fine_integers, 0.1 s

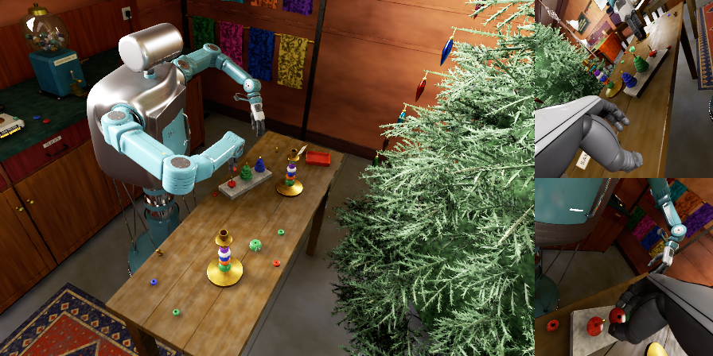R 382 -15 135, 0 0 -100, -17 99 0, 25, tips 15 26 125, 24 66 125, 6 66 126. L 402 347 103, 0 0 -100, -62 78 0, 50, tips 15 -14 125, 24 -79 125, 6 -79 125. Base. Camera 704 -1074 1010, -12 76 -64, 98 21 6
38196,-1456,13499,-2670,31252,5,2510,1549,2576,12471,2407,6583,12512,634,6588,12574,40169,34732,10299,10301,-29672,-33,5003,1487,-1414,12466,2378,-7913,12521,595,-7920,12531,0,0,0

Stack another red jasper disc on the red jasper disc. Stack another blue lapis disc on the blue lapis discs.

38120,-1341,13199,-2744,31273,-54,1010,1522,3186,12339,2368,6404,12469,627,6212,12459,40169,34693,10305,10301,-29672,-29,5017,1495,-1389,12465,2375,-7878,12518,592,-7927,12527,-1,-6,1
